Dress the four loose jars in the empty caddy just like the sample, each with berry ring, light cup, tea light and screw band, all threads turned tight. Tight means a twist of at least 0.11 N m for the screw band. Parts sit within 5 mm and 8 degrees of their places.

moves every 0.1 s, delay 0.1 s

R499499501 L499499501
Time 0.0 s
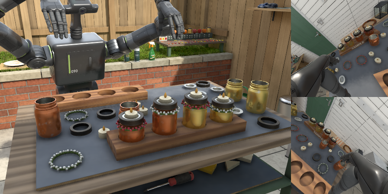C521 R423529490500600500552500414096t515488623i521606624m504606625r487607622l472604602e340518507 L525534529500600500448500586096t515512623i521394624m504394625r487393622l472396602e527532612

B505503503
B516509512
B529518522
B538524528
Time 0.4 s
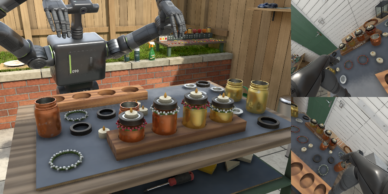C521 R427528489501600500553500415096t515488623i521606624m504606625r487607622l472604602e344518505 L529533530501600500447501585096t515512623i521394624m504394625r487393622l472396602e530532612

B539524528
B531519523
B517510512
hold
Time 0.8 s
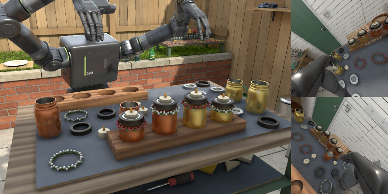C521 R457530482499600501560502420096t515488623i521606624m504606625r487607622l472604602e369518493 L555536531499600501440499580096t515512623i521394624m504394625r487393622l472396602e545532615

hold
hold
hold
hold
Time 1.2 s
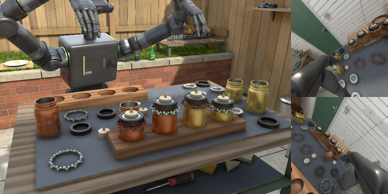C521 R452528484500600500559500420096t515488623i521606624m504606625r487607622l472604602e369518493 L551533532500600500441501580096t515512623i521394624m504394625r487393622l472396602e546532615

hold
hold
hold
hold
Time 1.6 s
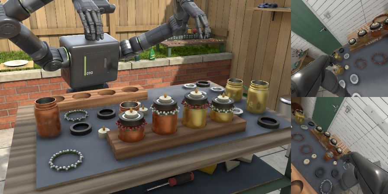C521 R454529483500600500560501420096t515488623i521606624m504606625r487607622l472604602e370518493 L553535532500600500440500580096t515512623i521394624m504394625r487393622l472396602e547532615

hold
R497503496500501500500t500503501i500497501m500496500r500496500l500498501 L505504498500499500500t500497501i500503501m500504500r500504500l500502501
R494506492500503500500t500507502i500496501m500498500 L511509496500498500500t500493502i500504501m500502500
R487512484500505500500t500502501i500499501r500499500l500499500 L522517493500496500500t500498500i500501500r500502500l500501500
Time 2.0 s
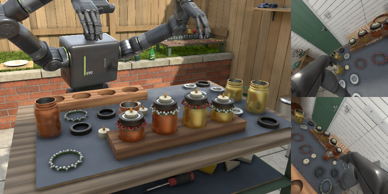C521 R453530482500600500559500419096t515489624i521604625m504604625r488604622l472603603e370518493 L554536531500600500440500580096t515511624i521396625m504396625r488396622l472397603e547532615

R481518476500508500500t500507502i500496501m500497500r500499500l500499500 L531523490500494500500t500493502i500504501m500503500r500501500l500501500
R476524469500510500500t500499500i500499500m500498500l500499501 L539530488500492499500t500502500i500499500m500501500l500501501
R474527466499511500500m500499500r500499500l501498502 L543533486499491499500m500501500l501502502
R474528465499511500500i500505499e477519496 L544534486499491499500i500499500
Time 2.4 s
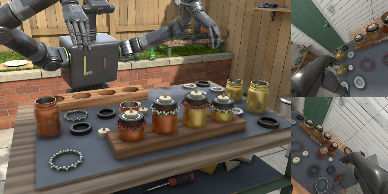C521 R446538471500600500549501413091t515494625i521597627m504602625r488603622l472602603e364524490 L568546527500600500433500574094t515507625i521398625m504398625r488397622l472398603e549537613

R474527465499511499500l500501500 L544533486499491499500l500499500
R473527465499511499500 L543533487499491499500e502512486
R473528465500512500500 L543534486499492499500e500510484
R474527465500512500500 L541532487499492499500
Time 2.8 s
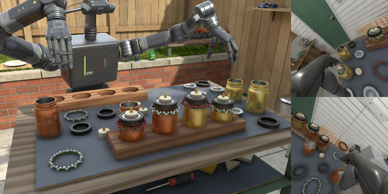C521 R435550456501600499534499406096t515492624i521602625m504602625r488603622l472601604e354532488 L586561521500600500424501565096t515509624i521398625m504398625r488397622l472399604e550543608

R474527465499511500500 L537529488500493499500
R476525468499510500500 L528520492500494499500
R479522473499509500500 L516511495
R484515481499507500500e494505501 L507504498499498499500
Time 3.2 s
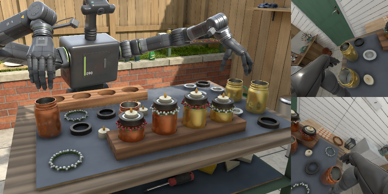C521 R425561442500600499519499402096t515492624i521603625m504602625r488603622l472601604e349540487 L600572516501600500418501558096t515509624i521398625m504398625r488397622l472399604e549547600

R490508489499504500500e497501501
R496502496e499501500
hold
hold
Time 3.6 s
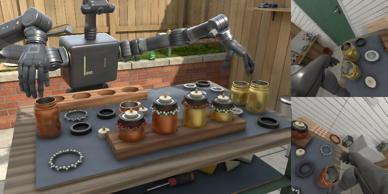C521 R421565437501600498514498401096t515492624i521603625m504602625r488603622l472601604e346542488 L601573516502600499418502557096t515509624i521398625m504398625r488397622l472399604e549547599

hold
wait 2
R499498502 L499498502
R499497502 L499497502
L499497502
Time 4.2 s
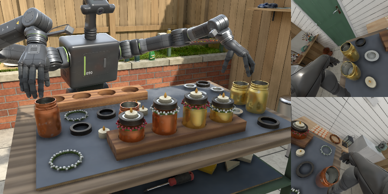C521 R422565437500600498514498401096t515492624i521603625m504602625r488603622l472601604e346542488 L601573516502600499418502557096t515509624i521398625m504398625r488397622l472399604e549548599

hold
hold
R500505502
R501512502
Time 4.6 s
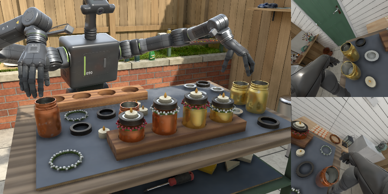C521 R422565437500600498514498401096t515492624i521603625m504602625r488603622l472601604e346542488 L601572516502600499418502557096t515509624i521398625m504398625r488397622l472399604e549547600

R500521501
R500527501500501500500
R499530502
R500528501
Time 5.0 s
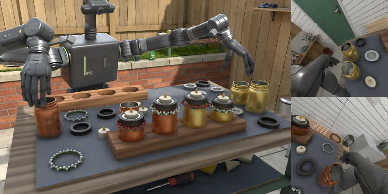C521 R422574438500600498513498401096t515492624i521603625m504602625r488603622l472601604e345546487 L601572516502600499418502557096t515509624i521398625m504398625r488397622l472399604e549547600

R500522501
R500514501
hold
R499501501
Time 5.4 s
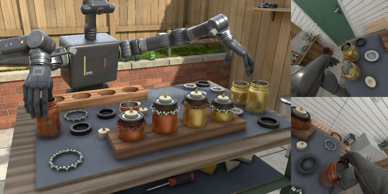C521 R422583438500600498513498401096t515492624i521603625m504602625r488603622l472601604e343549487 L601572516502600499418502557096t515509624i521398625m504398625r488397622l472399604e549547600

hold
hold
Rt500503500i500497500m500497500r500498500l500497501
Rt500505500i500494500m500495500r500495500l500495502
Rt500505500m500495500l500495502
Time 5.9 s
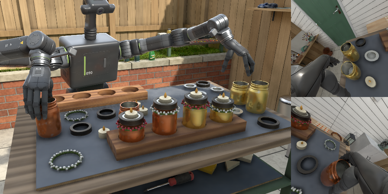C521 R422583438500600498513498401092t515494624i521600626m504601625r488601622l473597606e343550487 L601572516502600499418502557096t515509624i521398625m504398625r488397622l472399604e549547600

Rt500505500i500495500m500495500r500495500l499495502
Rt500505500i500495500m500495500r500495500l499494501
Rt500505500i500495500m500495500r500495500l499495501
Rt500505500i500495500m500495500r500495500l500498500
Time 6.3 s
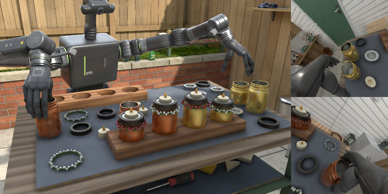C521 R422583438500600498513498401078t515500624i521593625m504594625r488595622l473586610e343550487 L601572516502600499418502557096t515509624i521398625m504398625r488397622l472399604e549547600

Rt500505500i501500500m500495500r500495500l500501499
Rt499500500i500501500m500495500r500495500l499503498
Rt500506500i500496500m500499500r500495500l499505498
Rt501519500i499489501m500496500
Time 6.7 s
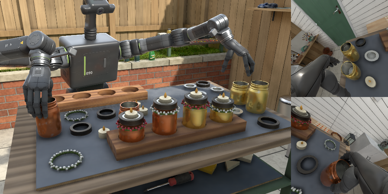C521 R422583438500600498513498401074t515502624i521593625m504591625r488588622l473582611e343550487 L601572516502600499418502557096t515509624i521398625m504398625r488397622l472399604e549547600

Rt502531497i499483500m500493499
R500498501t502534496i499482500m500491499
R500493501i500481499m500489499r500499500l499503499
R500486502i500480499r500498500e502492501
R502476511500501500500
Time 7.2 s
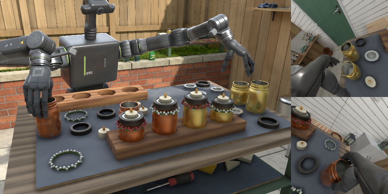C521 R422583438500600498513498401070t515506625i521591625m504591625r488586622l473584611e343550487 L601572516502600499418502557096t515509624i521398625m504398625r488397622l472399604e549547600

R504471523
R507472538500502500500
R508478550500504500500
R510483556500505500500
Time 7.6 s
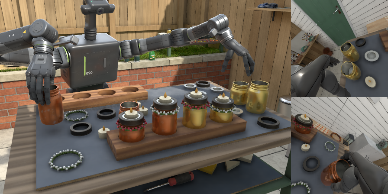C521 R423573446500600499512498401070t515506625i521591625m504591625r488585622l473583611e344545488 L601572516502600499418502557096t515509624i521398625m504398625r488397622l472399604e549547600

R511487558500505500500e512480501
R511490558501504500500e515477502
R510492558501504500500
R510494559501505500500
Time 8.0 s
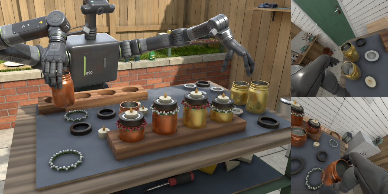C521 R427568469500600498505498400070t515506625i521591625m504591625r488585622l473583611e349538489 L601572516502600499418502557096t515509624i521398625m504398625r488397622l472399604e549547600

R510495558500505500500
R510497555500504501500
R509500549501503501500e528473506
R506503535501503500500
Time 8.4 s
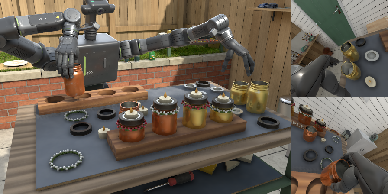C521 R431566492500600497498497400070t515506625i521591625m504591625r488584622l473583611e359527489 L601572516502600499418502557096t515509624i521398625m504398625r488397622l472399604e549547599

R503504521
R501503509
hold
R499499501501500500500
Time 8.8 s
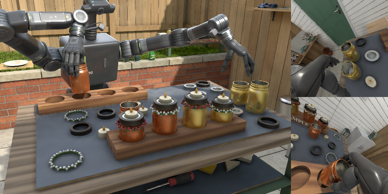C521 R433568502500600498496498400070t515506625i521591625m504591625r488584622l473583611e365522491 L601572516501600499418502557096t515509624i521398625m504398625r488397622l472399604e549547599

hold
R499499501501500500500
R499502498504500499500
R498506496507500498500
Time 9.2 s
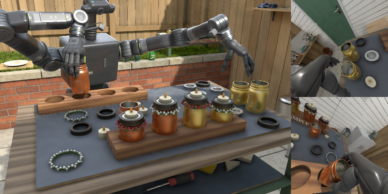C521 R433568502500600499496499400070t515506625i521591625m504591625r488584622l473583611e365522491 L601572516501600499418502557096t515509624i521398625m504398625r488397622l472399604e549547599

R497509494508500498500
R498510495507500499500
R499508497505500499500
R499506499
